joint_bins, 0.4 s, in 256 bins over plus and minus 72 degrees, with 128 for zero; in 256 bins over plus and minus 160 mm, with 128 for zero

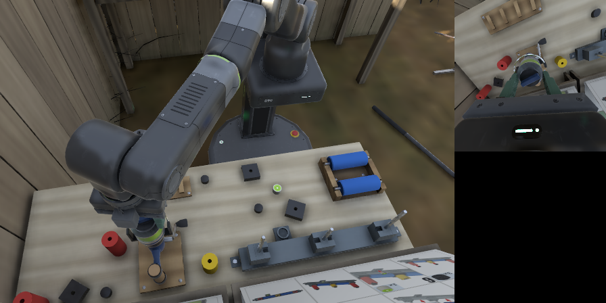R joints 32 61 27 0 92 -19, 631 -438 192, 0 0 -100, 22 97 0, 52. Torso joints 469. Camera 868 -321 750, -55 9 -83, 14 99 1

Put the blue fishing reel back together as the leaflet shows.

128 128 128 128 129 46 120 128
